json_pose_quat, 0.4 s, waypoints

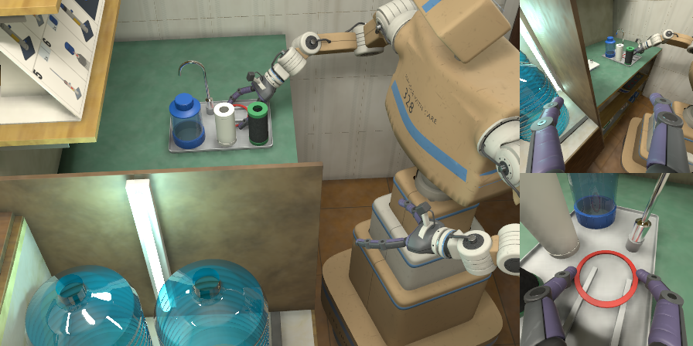R 439 -461 17, 79 1 -61, 1 -100 0, 89, tips 0 -53 146, 0 53 147. L 336 250 275, 38 -83 -41, -91 -42 1, 126, tips 0 75 146, 0 -74 147. Base. Camera 878 1013 1463, -22 -63 -75, -93 36 -3
{"right": {"position": [0.439, -0.461, 0.017], "rotation": [0.003, -0.898, -0.006, -0.440], "gripper": 0.089, "thumb": [0.000, -0.053, 0.146], "index": [0.000, 0.053, 0.147]}, "left": {"position": [0.336, 0.250, 0.275], "rotation": [0.296, 0.708, -0.452, 0.455], "gripper": 0.126, "thumb": [0.000, 0.075, 0.146], "index": [0.000, -0.074, 0.147]}, "base": [0.000, 0.000, 0.000]}

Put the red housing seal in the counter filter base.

{"right": {"position": [0.430, -0.464, 0.051], "rotation": [0.018, -0.898, -0.030, -0.439], "gripper": 0.074, "thumb": [0.000, -0.042, 0.146], "index": [0.000, 0.035, 0.147]}, "left": {"position": [0.337, 0.249, 0.275]}}
